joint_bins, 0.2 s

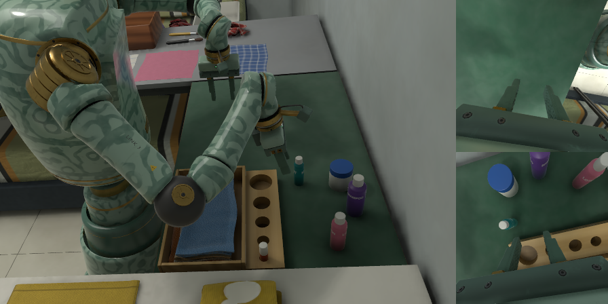R joints 51 39 -48 113 90 -126 105, 492 -219 887, 26 -4 -97, -16 -99 0, 41. L joints 79 31 -84 121 114 -117 28, 376 90 908, 0 1 -100, -99 17 0, 45. Torso joints 309. Base. Camera 343 -954 1537, 2 78 -63, 99 -11 -10

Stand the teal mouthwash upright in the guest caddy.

136 107 121 109 120 126 129 96 128 128 128 128 128 128 128 104 128 128 128 128
